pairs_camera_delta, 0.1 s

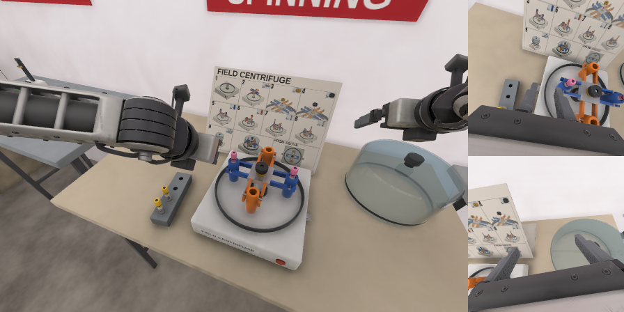R 361 -70 443, 13 3 99, 98 13 -13, 110. L -66 -6 439, 20 15 97, 95 21 -23, 34. Base. Head -1 44. Camera 491, 0 -72 -69

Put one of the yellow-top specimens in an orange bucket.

R: position x=+0 y=+0 z=+0 | L: position x=-40 y=+21 z=+4 rotation rx=+0.0 ry=-1.1 rz=-1.0 | base forward=+0 left=+0 turn_left=+0.0 | head pan=+0.1 tilt=-0.1
